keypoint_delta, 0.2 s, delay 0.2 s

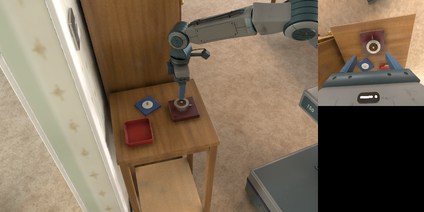R 22 765 825, -5 100 1, 15 2 -99, 86. Camera 889, -5 72 69, 100 7 0

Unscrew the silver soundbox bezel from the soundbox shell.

R486515494533502500488500498
